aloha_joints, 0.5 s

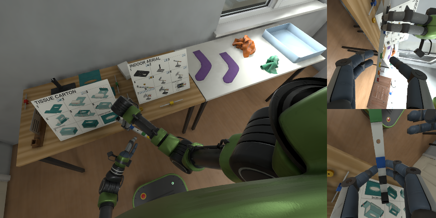R joints -31 13 89 -22 -94 -101, 494 32 909, -13 27 -95, -64 71 29, 12, tips 0 -15 144, 12 14 146, -12 14 146. L joints -11 -30 93 139 -57 33, 384 32 921, 69 -63 -34, 18 -31 93, 36, tips 0 27 145, 12 -26 146, -12 -26 146. Torso joints 719. Base. Camera 94 -23 1709, 47 -18 -86, -36 -93 0
[-0.189, -0.516, 1.631, 2.433, -1.003, 0.568, 0.28, 0.000, 0.027, 0.145, 0.012, -0.026, 0.146, -0.012, -0.026, 0.146, -0.549, 0.233, 1.557, -0.390, -1.642, -1.770, 0.09, 0.000, -0.015, 0.144, 0.012, 0.014, 0.146, -0.012, 0.014, 0.146, 0.719, 0.000, 0.000, 0.000]

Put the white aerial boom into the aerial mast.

[-0.144, -0.526, 1.636, 2.396, -1.040, 0.600, 0.28, 0.000, 0.027, 0.145, 0.012, -0.026, 0.146, -0.012, -0.026, 0.146, -0.553, 0.240, 1.568, -0.395, -1.656, -1.787, 0.00, 0.000, 0.008, 0.133, 0.012, -0.003, 0.139, -0.012, -0.004, 0.138, 0.719, 0.000, 0.000, 0.000]
